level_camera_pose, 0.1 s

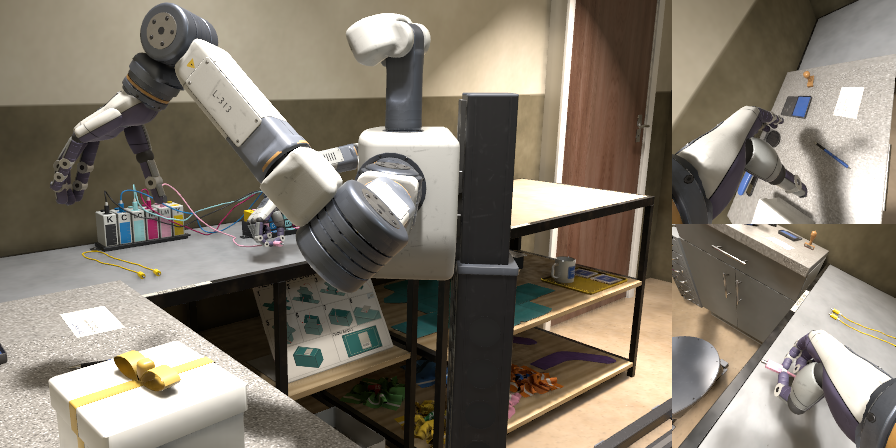R -166 421 1585, 23 95 -22, -69 0 -72, 0, tips 17 36 106, 19 54 107, 7 43 67, -9 40 60, -21 39 54. L -290 143 818, 0 100 0, 99 0 -11, 96, tips 15 12 123, 21 -106 124, 4 -106 125, -13 -107 122, -28 -104 102. Base. Camera 458, 0 22 98, 100 0 0
R459605646523595478431500428000t500500500i500500500m500500500r500500500l500500500 L427536454500600500599500489096t500500500i500500500m500500500r500500500l500500500 B500500500

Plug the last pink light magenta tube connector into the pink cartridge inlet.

Rt500503498i500496498m500501497r500501498l500501499
